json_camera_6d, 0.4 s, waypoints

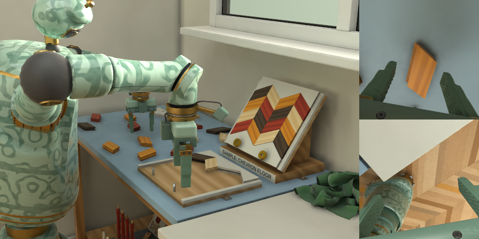R 5 112 1062, 0 96 29, 14 28 -95, 110. L -147 36 1874, 1 96 29, 97 -8 24, 66. Base. Camera 628, 0 -96 -29
{"right": {"position": [0.005, 0.112, 1.062], "rotation": [0.991, -0.038, 0.130, 0.135, 0.283, -0.949], "gripper": 0.110}, "left": {"position": [-0.147, 0.036, 1.874], "rotation": [-0.254, -0.276, 0.927, 0.967, -0.082, 0.241], "gripper": 0.066}, "base": [0.000, 0.000, 0.000]}

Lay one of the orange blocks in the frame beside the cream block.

{"right": {"position": [0.005, 0.112, 1.062], "rotation": [0.991, -0.038, 0.130, 0.135, 0.283, -0.949], "gripper": 0.110}, "left": {"position": [-0.135, 0.076, 1.870], "rotation": [-0.246, -0.277, 0.929, 0.969, -0.080, 0.233], "gripper": 0.066}, "base": [0.000, 0.000, 0.000]}
